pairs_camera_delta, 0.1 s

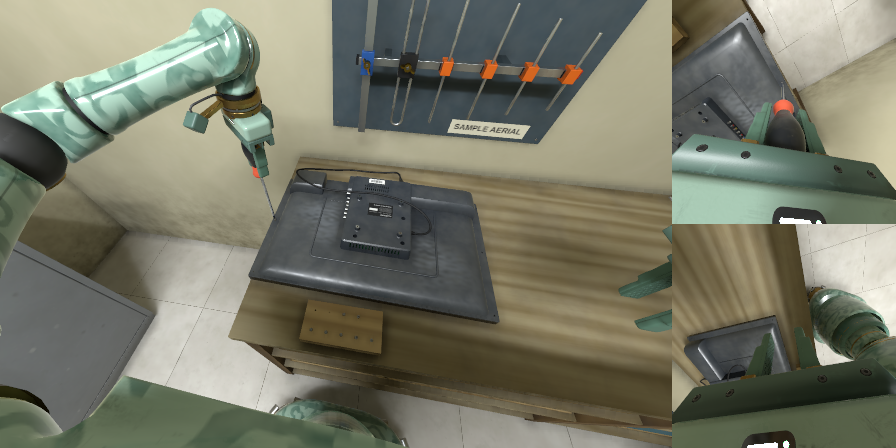R 370 99 294, -1 61 79, -20 78 -60, 30. L -164 -124 517, -3 60 80, -61 -64 46, 35. Base. Head 11 53. Camera 1262, 0 -60 -80

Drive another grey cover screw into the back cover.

R: position x=+0 y=+0 z=+0 | L: position x=+0 y=+0 z=-1 rotation rx=+0.2 ry=-18.5 rz=-24.3 grip=-35 | base forward=+0 left=+0 turn_left=+0.0
